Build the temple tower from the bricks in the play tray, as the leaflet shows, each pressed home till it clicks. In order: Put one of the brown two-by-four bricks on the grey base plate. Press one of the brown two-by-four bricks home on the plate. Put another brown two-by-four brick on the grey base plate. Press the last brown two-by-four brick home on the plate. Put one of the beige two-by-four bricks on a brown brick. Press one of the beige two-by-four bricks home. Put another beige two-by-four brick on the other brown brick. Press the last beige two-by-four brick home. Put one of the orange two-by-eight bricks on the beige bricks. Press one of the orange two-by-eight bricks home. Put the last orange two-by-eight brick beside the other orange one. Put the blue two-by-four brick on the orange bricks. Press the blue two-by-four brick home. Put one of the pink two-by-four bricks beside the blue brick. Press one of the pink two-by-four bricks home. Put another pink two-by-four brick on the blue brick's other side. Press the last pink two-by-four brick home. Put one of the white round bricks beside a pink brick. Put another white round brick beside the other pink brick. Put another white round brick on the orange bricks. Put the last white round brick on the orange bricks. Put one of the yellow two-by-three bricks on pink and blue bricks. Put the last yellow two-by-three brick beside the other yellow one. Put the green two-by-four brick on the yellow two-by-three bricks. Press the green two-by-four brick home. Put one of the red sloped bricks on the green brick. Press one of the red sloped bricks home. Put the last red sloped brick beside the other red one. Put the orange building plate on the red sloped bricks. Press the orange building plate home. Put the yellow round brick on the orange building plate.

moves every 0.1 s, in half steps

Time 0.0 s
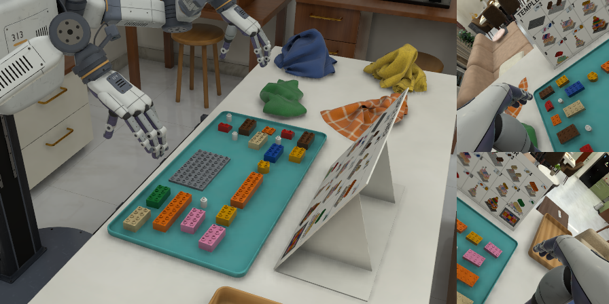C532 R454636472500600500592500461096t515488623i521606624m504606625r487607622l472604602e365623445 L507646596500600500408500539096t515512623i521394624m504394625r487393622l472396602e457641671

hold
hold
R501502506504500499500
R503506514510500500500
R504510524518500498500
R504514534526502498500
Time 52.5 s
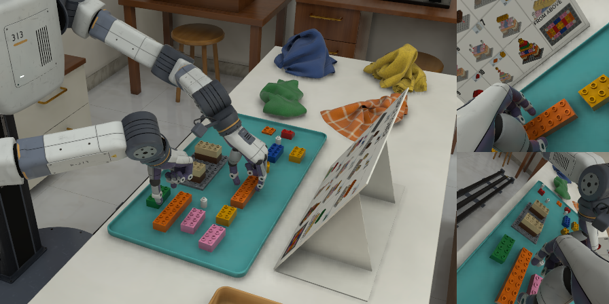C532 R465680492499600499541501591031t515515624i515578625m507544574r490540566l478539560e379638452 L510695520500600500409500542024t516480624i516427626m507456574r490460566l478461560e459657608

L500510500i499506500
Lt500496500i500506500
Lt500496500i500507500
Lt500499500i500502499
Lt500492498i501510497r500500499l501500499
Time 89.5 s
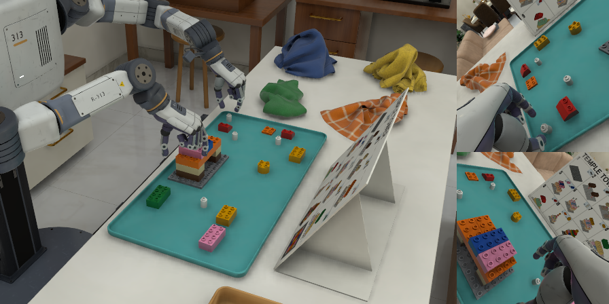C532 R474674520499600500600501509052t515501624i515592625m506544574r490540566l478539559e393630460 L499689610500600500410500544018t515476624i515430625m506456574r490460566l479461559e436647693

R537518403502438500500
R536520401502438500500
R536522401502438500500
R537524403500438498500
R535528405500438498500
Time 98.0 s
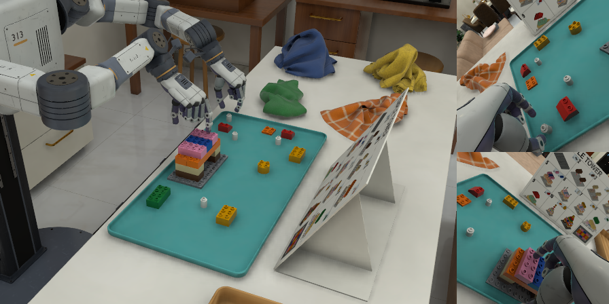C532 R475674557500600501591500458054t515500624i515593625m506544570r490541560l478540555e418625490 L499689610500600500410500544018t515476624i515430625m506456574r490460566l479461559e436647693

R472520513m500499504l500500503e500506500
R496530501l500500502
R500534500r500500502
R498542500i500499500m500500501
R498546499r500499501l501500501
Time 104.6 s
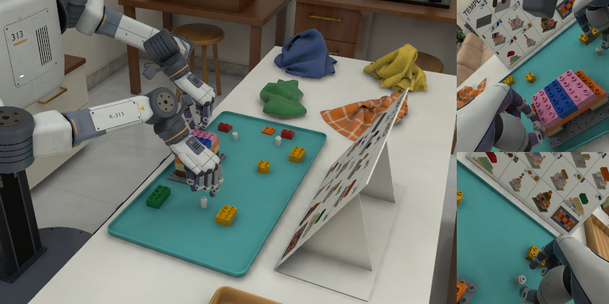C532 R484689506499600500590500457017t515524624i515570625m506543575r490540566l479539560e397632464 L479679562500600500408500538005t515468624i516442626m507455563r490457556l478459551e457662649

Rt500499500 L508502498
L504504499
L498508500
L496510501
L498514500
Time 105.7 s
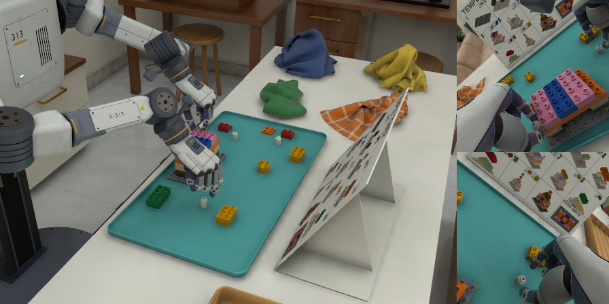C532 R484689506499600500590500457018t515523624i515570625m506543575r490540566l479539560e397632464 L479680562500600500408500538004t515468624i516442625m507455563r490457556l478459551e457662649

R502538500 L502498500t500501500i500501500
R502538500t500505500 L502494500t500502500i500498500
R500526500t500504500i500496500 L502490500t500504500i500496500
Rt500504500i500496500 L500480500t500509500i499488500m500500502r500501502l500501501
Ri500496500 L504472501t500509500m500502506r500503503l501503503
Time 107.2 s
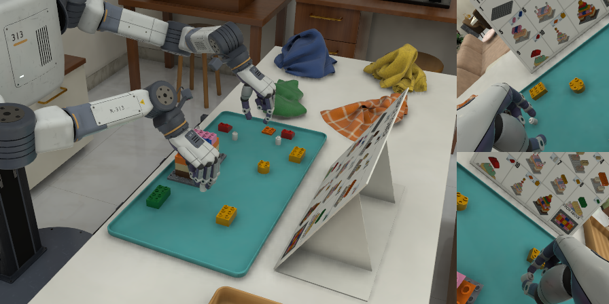C532 R484684510500600500590500457003t515534624i516560625m507544570r490540562l479539556e399630465 L520679574499600501409499542019t515476624i515429626m506457574r490460565l479461559e460655654

R483438570500494500500m500500497r500500497l500500498e526466523 L578540525
R483446576500494500500e527472527 L558542519500502498500
R485462569500496500500t502511496m500500497r500501497l500500498e527478529 L533536509
R487474557500496500500 L515528503
R489490542m500500497 L504520501
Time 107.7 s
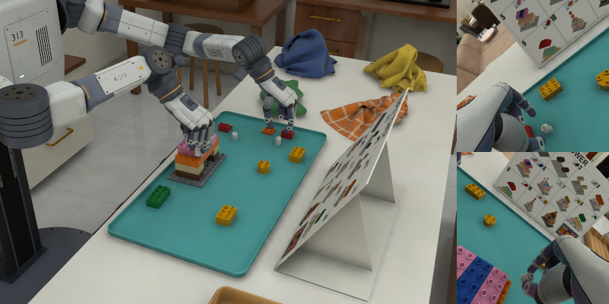C532 R480673526500600500592500461003t515534624i516560625m507544566r490540558l479540553e405623471 L533687578499600500410499543019t515476624i515429626m506457574r490460566l478461559e460656651

R496496526m500500497r499501499l500501499
R499502513 L500500500500500500500
R499502504
Rt501511497m500501499r500501499l500501499 L500500498
hold
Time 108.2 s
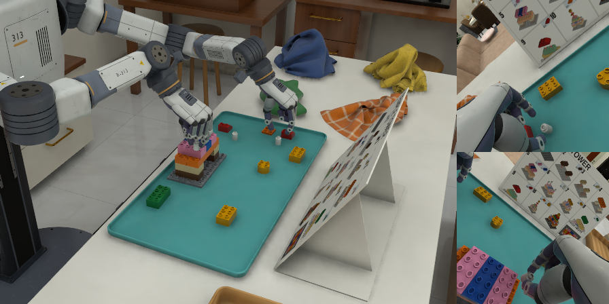C532 R479672531500600500592500462003t516534624i516560625m507544563r490541557l478541552e407623473 L533689578500600500410500543019t515476624i515429626m506457574r490460566l478461560e460656651

hold
R498512499
R496524499
R498530500
R500526502
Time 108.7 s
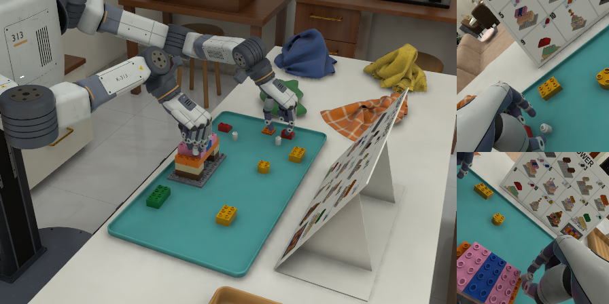C532 R479675530500600500592500462003t516534624i516560625m507545563r490542556l478541551e406625472 L533689578500600500410500543019t515476624i515429626m506457574r490460566l478461560e460656651

R501518504
R501510506
R501506504
R500506502
R498504500
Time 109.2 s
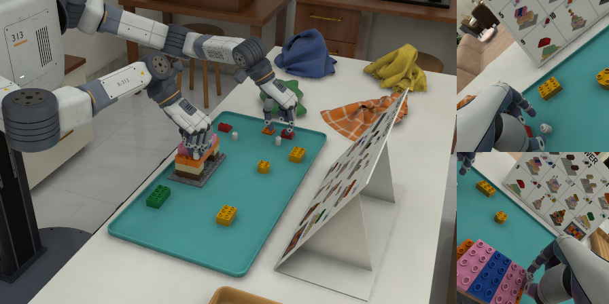C532 R479679531500600500592500462003t515534624i516560625m507545563r490542556l478541551e407627473 L533689578500600500410500543019t515476624i515429626m506457574r490460566l478461560e460656651

hold
R502502500
R507502496
hold
hold
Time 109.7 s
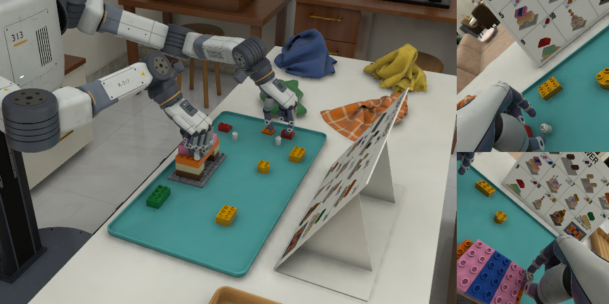C532 R480679531500600500592500462003t515534624i516560625m507545563r490542556l478541551e407627473 L533689578500600500410500543019t515476624i515429626m506457574r490460566l478461560e460656651

R497502503
R493502504
R494506501
R498510500
R500512500
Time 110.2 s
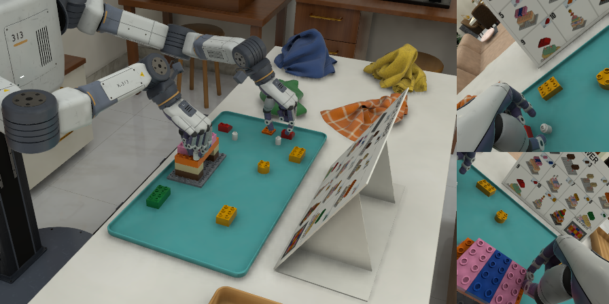C532 R479679531500600500592500462003t515534624i516560625m507545563r490542556l478541551e407628473 L533689578500600500410500543019t515476624i515429626m506457574r490460566l478461560e460656651

R500514500
hold
hold
hold
R502506500t501505498i501494498 L502522500t500496500i500506500
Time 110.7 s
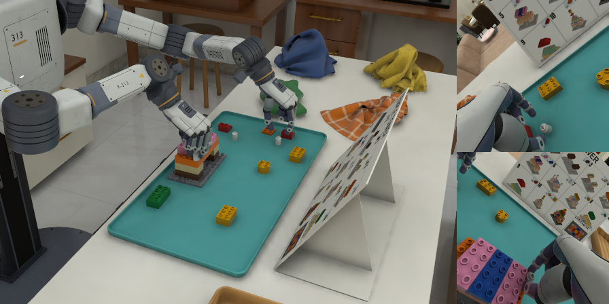C532 R479680531501600500592499462003t515534624i516560625m507545563r490542556l478541551e407628473 L533689578500600500410500543018t515476624i515429626m506457574r490460566l478461560e460656651

R502500500500500502500t500501500i500500501 L502538500
R502498500t500498500i500502500 L502540500t500496500i500506500
R502494500t500496500i500504500 L502524500t500496500i501507500
R501482498t500489500i499511499m500500502r500499502l500499501 L500510500i501506500
R501472496t500482500i499516500m500497504r500497503l501497503 Lt500496500i501507500
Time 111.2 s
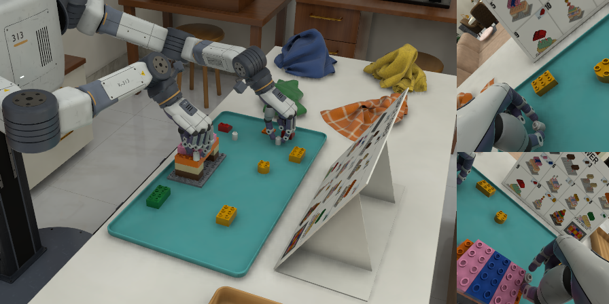C532 R479679531500600500592500462011t515529624i516565625m507545563r490542556l478541551e407627473 L534696578500600500410500543008t515470624i516439626m506457574r490460566l478461560e459659651

R511472479t500487500m500500507r500499506l501498505e494480491 Lt500496500i501506500
R523480458t500493500m500500506r500500504e488480484 Lt500499500i500505500
R534496435m499500506r500499503l500500502 Lt500496499i500506498m500500499r500500499
R541512419m499500505r500500502l500501503 L500500500t501491497i502510496m500500497r500500497l501499498
R546520413500502500500r500500502 L500486498t501486496i502513495
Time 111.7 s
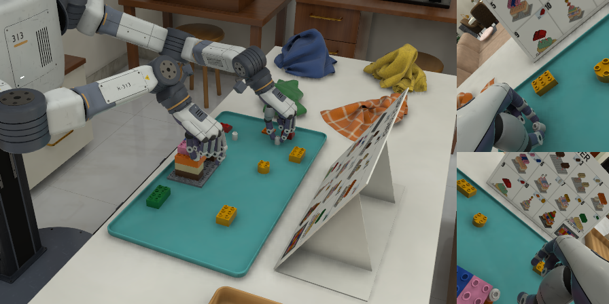C532 R485676519500600500592500462030t515516624i515578625m506543572r490539562l478539556e403625469 L533696578500600500410500543005t515469624i516443626m506457573r490460565l479461559e459659651

R544528414m500500502r500500502 L495470497i502512495m500500497r500500497l501500497
R543534418r500500502l500500501 L482452492t501486496i502513495m500500497r500500497l500500498e506480507
R541538421r500500502 L465440483m500500497l500500498
R534538435l500499501 L442438470500498500500m500500497r500500497l500500498
R525536449500502498500 L422442463
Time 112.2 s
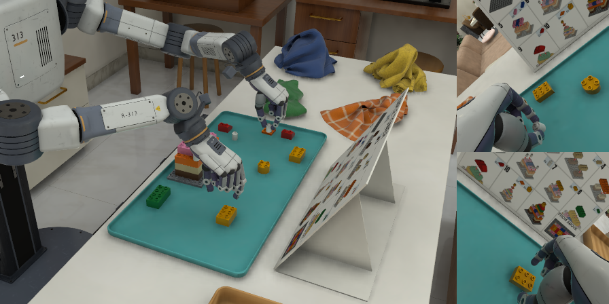C532 R496684499499600500592501461030t515516624i515578625m506543574r490540566l478539559e401630467 L527684575500600500409500542004t515469624i516443625m506456568r490460561l479460555e460656652

R516530470 L408446458500496500500t502486496m500500497r500500497l500499498
R507524484 L403454455
R503514495 L400462451500496502500m500500497r500499498l500499498
Rl501500500 L400470451
L412478459500496502500m500499498r499499499l500499498
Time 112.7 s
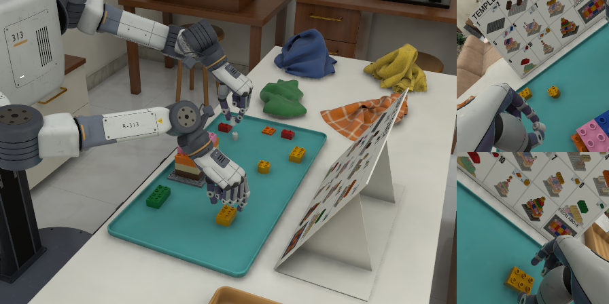C532 R498689494500600500592500460030t515516624i515578625m506543574r490540566l479539559e401633467 L500672562500600500408500539004t515469624i516443625m506456564r491459557l478459552e461656648

L428488465
L451498476m500499498r499499499
L470504484e502500489
L486506493
Lr500498499
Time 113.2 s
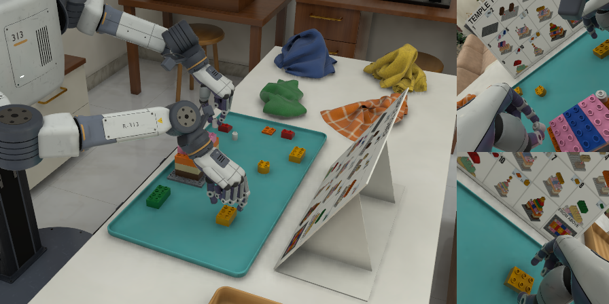C532 R498689494500600500592500460030t515516624i515578625m506543574r490540566l479539559e401632467 L490672558500600500408500538005t515469624i516443625m506455562r490458556l478458551e461657644

hold
hold
L500512500
L502524500
L502530500
L502526500
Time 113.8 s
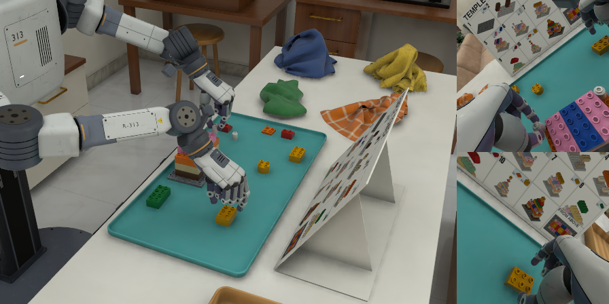C532 R498689494500600500592500460030t515516624i515578625m506543574r490540566l479539559e401633467 L491676558499600500408499539005t515469624i516443625m506455562r490457556l478458551e460659645

L499518496
L497510495
L497506497
L500506498
L501504498
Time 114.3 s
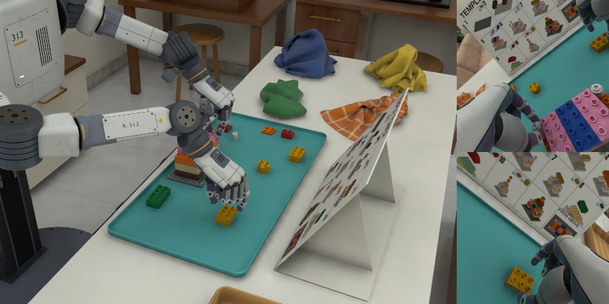C532 R498689494500600500592500460030t515516624i515578625m506543574r490540566l479539559e401632467 L490679557499600500408499539005t515469624i516443625m506455562r490457556l478458551e459660644

L503502497
L498500500
L493500504
Lt503486496
hold
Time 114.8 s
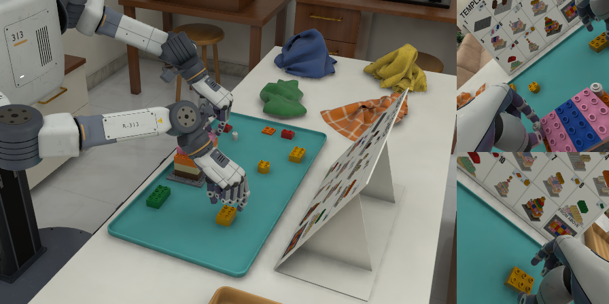C532 R498689494500600500592500460030t515516624i515578625m506543574r490540566l479539559e401632467 L490679557500600500408500539005t515469624i516443625m506455562r490457556l478458551e459660645

L504502499
L507502496
L503506497
L498508500
L497512503
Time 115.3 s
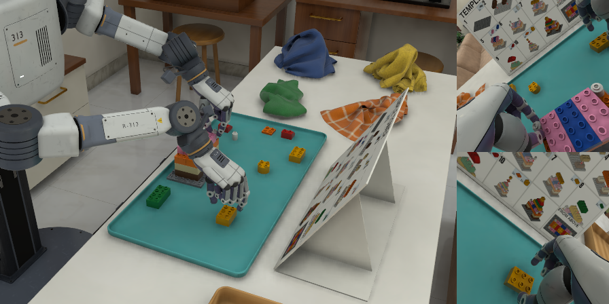C532 R498689494500600500592500460030t515516624i515578625m506543574r490540566l479539559e401632467 L490680557500600500408500539005t516468624i516443626m506455562r490457556l478458551e459660645

L498514500
L498512500
hold
hold
L500504500t501490497i501510497
L500500500t500497499i500503499
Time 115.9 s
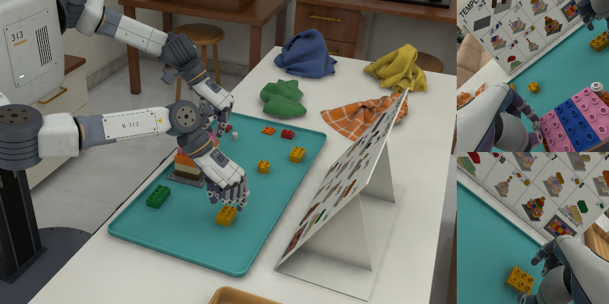C532 R498689494500600500592500460030t515516624i515578625m506543574r490540566l479539559e401633467 L490680557500600500408500539005t516468624i516442626m506455562r490457556l478458551e459661645

L502498500t500501500i500499500
L500494500t500503500i500497500
L500482500t501505500i500495500
L501474504t500510500i499487499m500501505r500502504l500502504
L511474520t499506500i499490499m500501504r500501503l500501503
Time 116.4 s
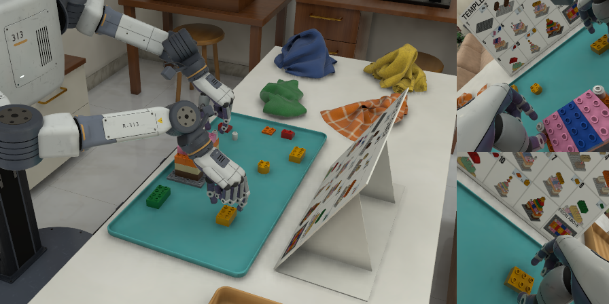C532 R498689494500600500592500460030t515516624i515578625m506543574r490540566l479539559e401632467 L490677557499600500408500539014t516474624i516436626m506455563r490457557l478459552e460660644

L520482541500502500500t499502500i499494500m500501508r500502506l501502506
L531502563500504500500m500500506
L536522576500504500500m500500506r500500504l500500503e479492579
L539536581500504500500m500501503r500500502l500500502
L537542578500506500500m500500502r500500502
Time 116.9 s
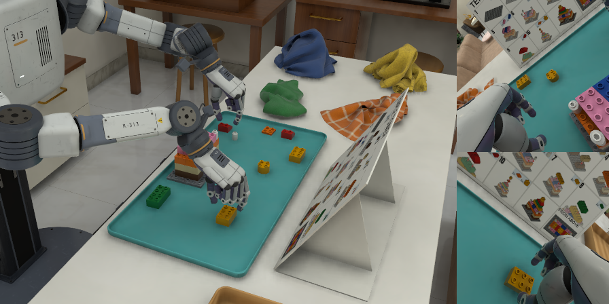C532 R498689494500600500592500460030t515516624i515578625m506543574r490540566l479539559e401632467 L499680575500600500409500542019t515476624i515430626m506457573r490459564l478461558e456657659

L531544563
L521540544m500499501r500500502l501500501
L512534526500502500500r500501501
L507526513r500501501
L503514503
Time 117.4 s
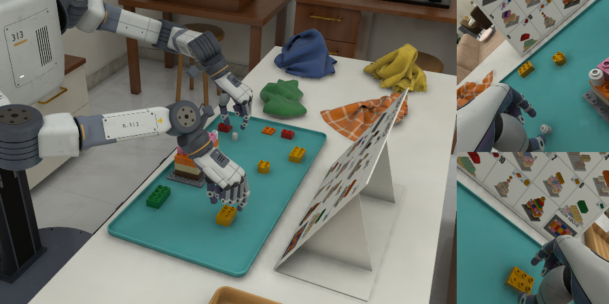C532 R498689494500600500592500460030t515516624i515578625m506543574r490540566l479539559e401632467 L503689583499600500410499544019t515476624i515430626m507456574r490460566l479461559e451658669

L500506502
hold
hold
L500520500t500495500i500506500
L500538500
L500538500i500506500
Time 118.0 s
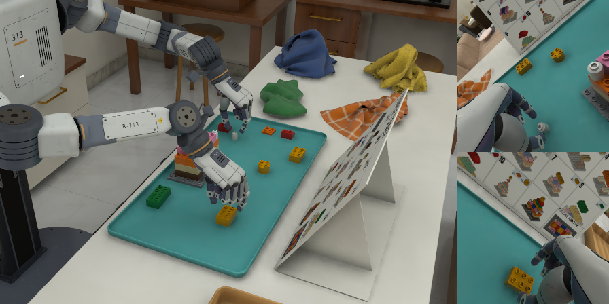C532 R498689494500600500592500460030t515516624i515578625m506543574r490540566l479539559e401632467 L503691583500600500410500544015t515474624i515432626m507456574r490460566l479461559e450660670

L500524500t500496500i501506500
L500510500500500498500t500496500i501506500
Li501506500
Lt500496500i501506500
Lt500499500i500503499
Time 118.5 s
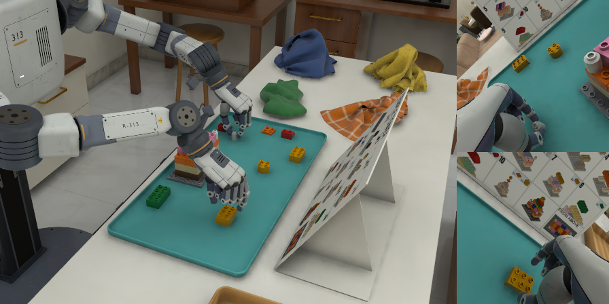C532 R498689494500600500592500460030t515516624i515578625m506543574r490540566l479539559e401632467 L503696583500600500410500544006t515469625i516441626m506456574r490460566l479461559e449661670

L500502500t501494498i501507497m500500499r500500499l500500499
L500500500t501489496i502511495m500500497r500500497l500500497
L500488500t501487496i502512496
L500470498t501487496m500500497r500500497l501500497
L494450491m500500497r500500497l501499498
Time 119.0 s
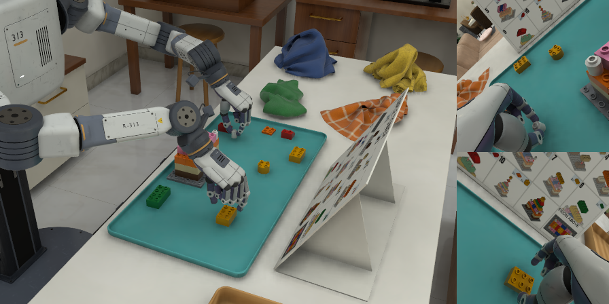C532 R498689494500600500592500460030t515516624i515578625m506543574r490540566l479539559e401632467 L503693583500600500410500543004t515468624i516442625m507456571r490460563l479461556e449660670

L488438482m500500497l501499498
L475430465500498500500m500500497r500500497l500500498
L463428447
L452436433500498500500m500500497r500499497l500500498e537486438
Re502490500 L446448428
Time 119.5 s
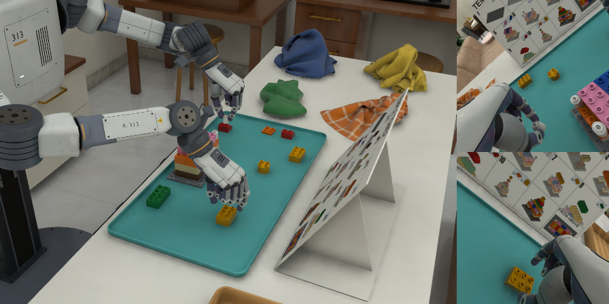C532 R498689494500600500592500460030t515516624i515578625m506543574r490540566l479539559e401633467 L497678575500600500410501543004t515468624i516442626m507456567r490460559l479460554e456657660

L443460423500498502500
L443468421500496502500m500500497r500499498l500499499
L442476417
L439482416500498500500
L439492416500498500500m500499499r499498499l500499499
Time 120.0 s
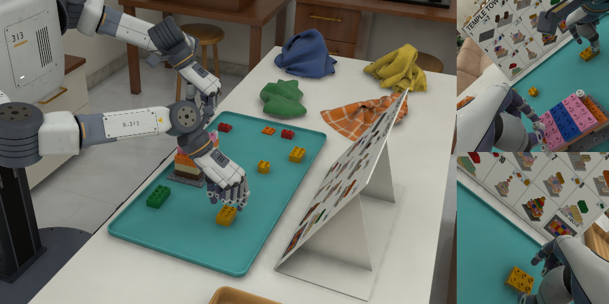C532 R498689494500600500592500460030t515516624i515578625m506543574r490540566l479539559e401631467 L482669555500600500409500541004t515468624i516442626m507456563r490458556l478459552e462657638

L439498416500496500500
L448506428
L458512442e494500440
L473518465
L485518481
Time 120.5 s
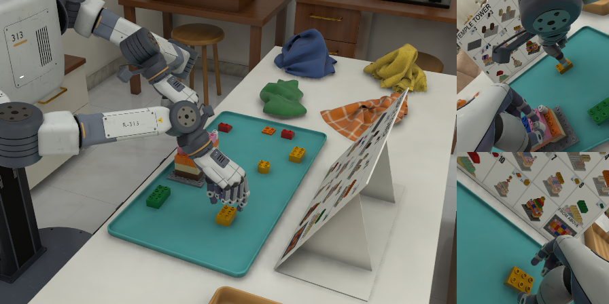C532 R498689494500600500592500460030t515516624i515578625m506543574r490540566l479539559e401631467 L469670536500600500408500539005t515468624i516442626m507455562r490457556l478458551e461657620

L494514493
hold
hold
L500500500
L500500500500498500500
hold
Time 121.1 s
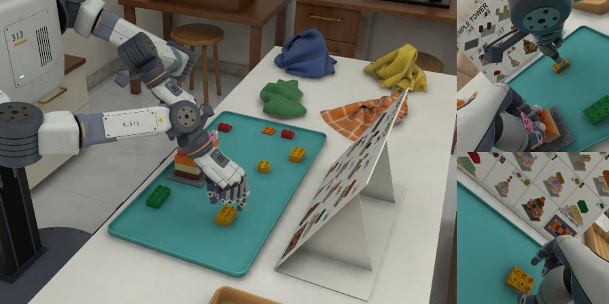C532 R498689494500600500592500460030t515516624i515578625m506543574r490540566l479539559e401631467 L468672535500600500408500538005t515468624i516442626m507455562r490457556l478458551e461658619

hold
L500512500
L502522500
L502528500
L500526500
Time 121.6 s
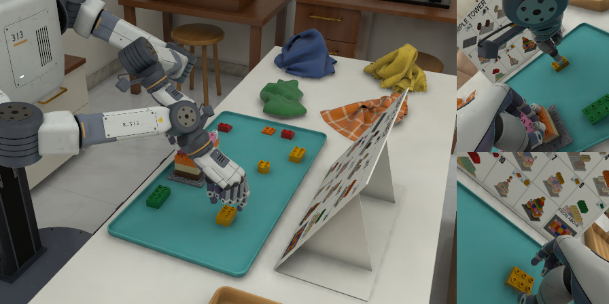C532 R498689494500600500592500460030t515516624i515578625m506543574r490540566l479539559e401631467 L468675535500600500407500538005t515468624i516442626m507455562r490457556l478458551e460660620

L501520504
L503510505
L503506505
L500506502
L496506501t502489497
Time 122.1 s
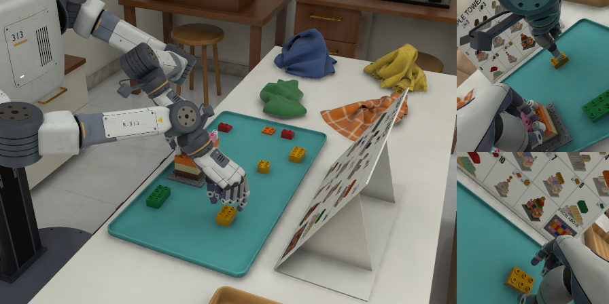C532 R498689494500600500592500460030t515516624i515578625m506543574r490540566l479539559e401631467 L468679536500600500407500538005t515468624i516442626m507455562r490457556l478458551e459662622

L496502501
L500500500
L506500499
L507500496
L503500497
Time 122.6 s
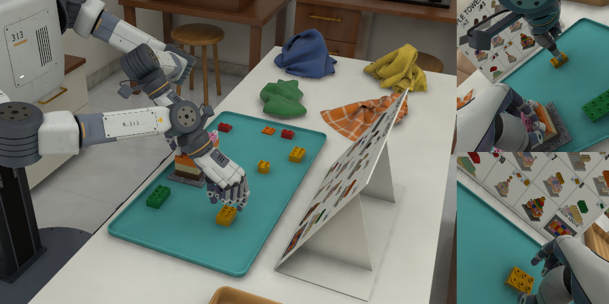C532 R498689494500600500592500460030t515516624i515578625m506543574r490540566l479539559e401631467 L469679536500600500407500538005t516468624i516442626m507455562r490457556l478458551e459662622

L498502500
L493502504
L495504503
L498508500
L500512500
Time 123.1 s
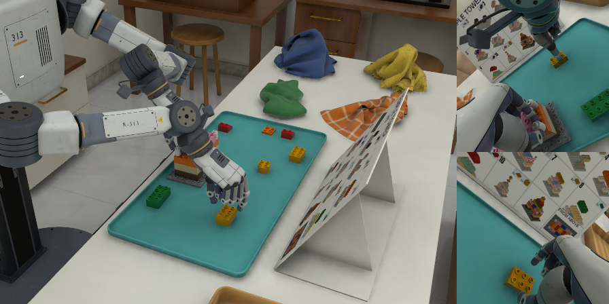C532 R498689494500600500592500460030t515516624i515578625m506543574r490540566l479539559e401631467 L468679536500600500407500538005t516468624i516442626m507455562r490457556l478458551e459662622

L500514500
L500510500
hold
hold
R502522500t500505500i500495500 L502504500t501494499i501506498
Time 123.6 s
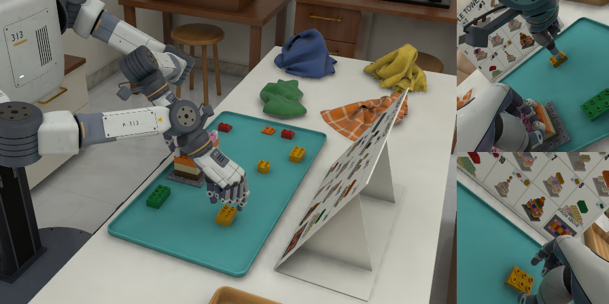C532 R498689494500600500592500460030t515516624i515578625m506543574r490540566l479539559e401631467 L468680536500600499407500538005t516468624i516442626m507455562r490457556l478458551e459663622

R502540500 L502498500t500499500i500500501
R500540500i500495500 L502496500t500502500i500498500
R500524500t500504500i500495500 L502492500t500504500i499496500
R500510500i500495500 L500480500t500510500i499487499m500500502r500501502l500501501
Rt500503500i500495500 L504470501t500516500i499483499m500503504r501504503l501503503
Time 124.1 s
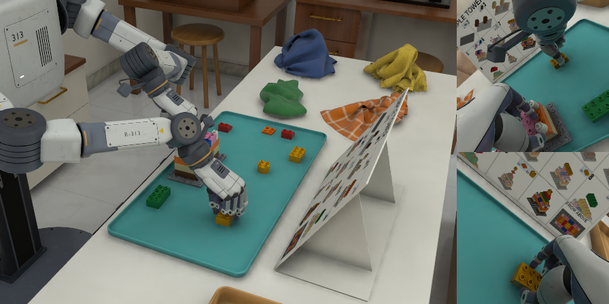C532 R498696494500600500592500460019t515522624i515570625m506543574r490540566l479539559e401635468 L468677536500600500407500538017t516475624i515433626m507455564r490458557l478459551e459662621

Rt500504500i500495500 L524466507t499510500m500501505r500501505l500501504
Ri500495500 L549470515500502500500i500494500m500500506r500501504l501501503
Rt500499500i500499500 L578480525t500499500m500500506r500499505l500499504e514474536
Rt500507499i501491498m500500499r500501499l500500499 L594494532t500499500m499500506r500501505l501501504e512476544
Rt501517496i502483495m500500497r500500497l500500497 L602502534l501501504
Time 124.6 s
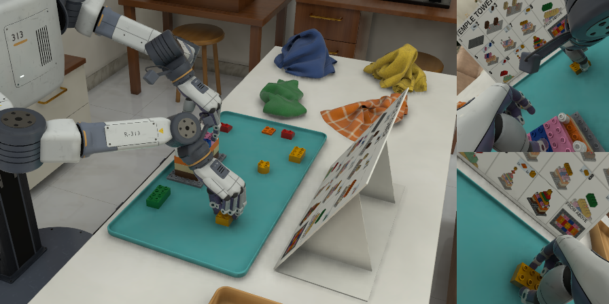C532 R498696494500600500592500460016t515524624i515566625m506543574r490540565l479539559e401635468 L485672541500600500408500539028t515482624i515424625m506456573r490460564l478461558e462656627

Rt502524493i503478492 L602510534r500500502
Rm500500497r500500497l501500497 L604514533500502500500m500500501r500500501l500500501
R500498500t502524493i504478492m500500497r500500497l501501498 L602516534
R500486502m500500497r500500497l501501498 L602520534
R499472504m500500497r500500497l500500498 L600522532
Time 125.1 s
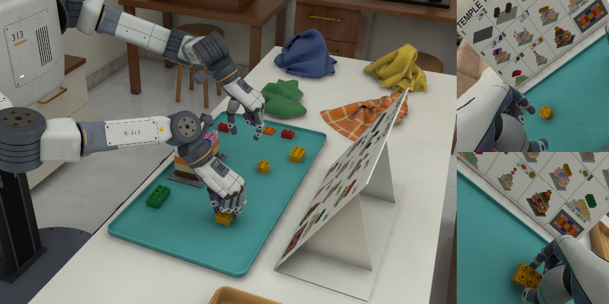C532 R498694494500600500592500460015t515525624i516566625m506543569r490540560l479540555e401634467 L512676550499600500408499540028t515482624i515424625m506456574r490460566l478461560e463654634

R493456514 L600524532500502498500
R486444528m500500497r500501497l500500498 L600526532
R478438548 L600530532
R470442566500498502500m500500497l500501498 L595532529
R463446580 L582534526
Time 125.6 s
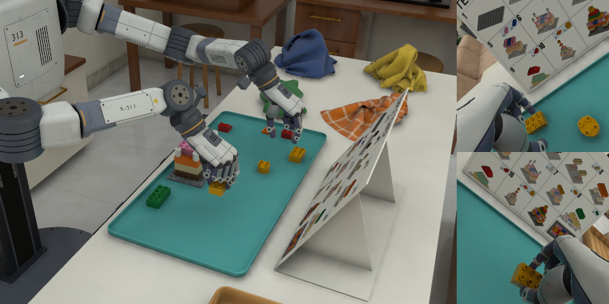C532 R493680505500600500592500461015t515525624i516566625m506543565r491541557l479540552e401629467 L537684558499600500409499541028t515482624i515424625m506456574r490460566l478461560e464652632

R460454585m500501498r499501499l500501499e513470511 L566532519
R460460585 L542528511500502498500e503494485
R459464588 L524522507e501496494
R458468592m500501499r500502499l500501499 L509512502e500498498
R459476590500498500500
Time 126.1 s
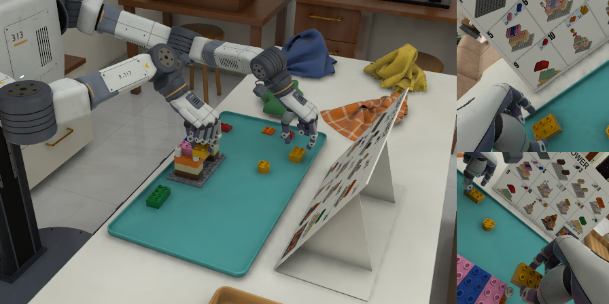C532 R482671528500600500592500461015t515525624i516566625m506545563r490542556l478542551e406622472 L545689560499600500409499542028t515482624i515424625m506456574r490460566l478461560e465650629

R464482576
R471490562
R479498544
R488504527
R493504514
